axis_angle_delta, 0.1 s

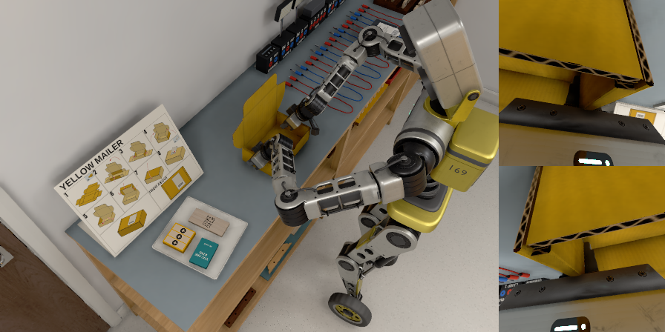R 525 -53 21, 55 -3 -83, 6 100 1, 10. L 539 172 22, 56 -2 -83, 6 100 1, 10. Base. Camera 70 925 1184, 32 -50 -80, -85 -53 0

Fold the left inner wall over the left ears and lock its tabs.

right position: 1.1 0.0 0.0; rotation: 0.03 -0.90 0.44 1.7; gripper: 0.8
left position: 0.5 0.1 -0.1; rotation: -0.39 -0.64 0.67 1.5; gripper: 0.7
base: 0.0 0.0 0.0
